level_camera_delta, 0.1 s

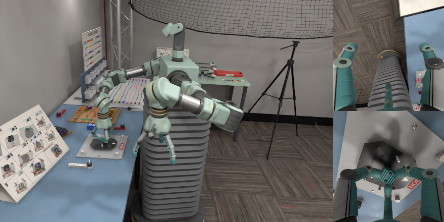R -319 767 1237, 0 100 0, 100 0 -2, 36, tips 0 -24 132, 22 12 131, -25 13 133. L -5 506 760, 0 100 0, -95 0 -31, 142, tips 0 82 147, 71 -41 147, -71 -41 147. Base. Camera 810, 3 41 91, 100 -6 0

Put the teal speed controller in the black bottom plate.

R499502501500501500485t500501499i495498498m505498498 L500500500
